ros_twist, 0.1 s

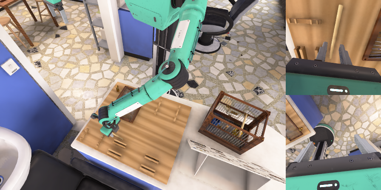R 475 -350 468, 0 0 -100, 0 -100 0, 110. L 677 201 49, -1 0 -100, -99 -15 1, 32. Base. Camera 840 585 930, -44 -39 -81, -65 76 -2

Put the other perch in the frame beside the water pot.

right_twist: {linear: {x: 0.000, y: 0.000, z: 0.000}, angular: {x: 0.00, y: 0.00, z: 0.00}}
right_gripper: {position: 0.110}
left_twist: {linear: {x: 0.001, y: 0.001, z: -0.061}, angular: {x: 0.00, y: 0.00, z: 0.00}}
left_gripper: {position: 0.032}
cmd_vel: {linear: {x: 0.000, y: 0.000}, angular: {z: 0.00}}
